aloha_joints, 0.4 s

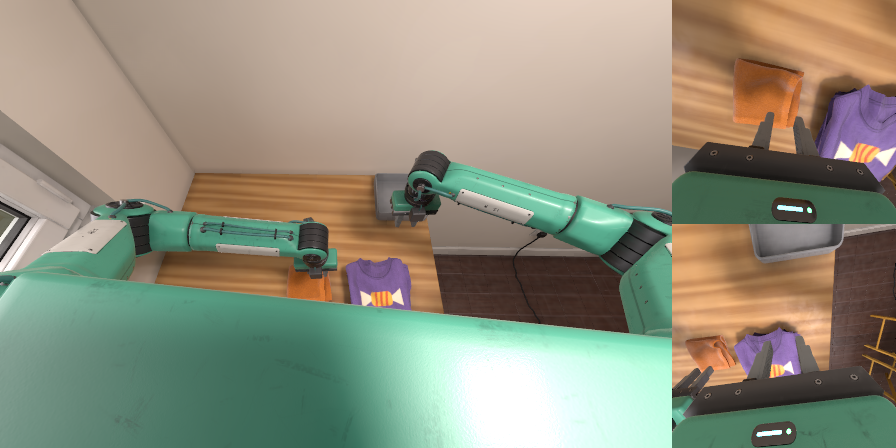R joints 57 38 -82 106 -118 85 59, 512 -150 220, 0 1 -100, 13 -99 -1, 34. L joints 47 32 -94 111 45 -80 92, 377 86 113, 0 0 -100, 14 -99 0, 30. Torso joints 883. Base. Head 6 60. Camera 122 6 857, 50 5 -87, 10 -99 0
[0.814, 0.559, -1.638, 1.936, 0.789, -1.391, 1.613, 0.27, 1.003, 0.666, -1.424, 1.846, -2.054, 1.483, 1.032, 0.31, 0.883, 0.000, 0.000, 0.000, 0.103, 1.046]

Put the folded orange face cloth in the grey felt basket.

[0.791, 0.653, -1.633, 1.971, 0.766, -1.311, 1.571, 0.31, 1.003, 0.667, -1.424, 1.847, -2.054, 1.483, 1.032, 0.31, 0.883, 0.000, 0.000, 0.000, 0.103, 1.046]
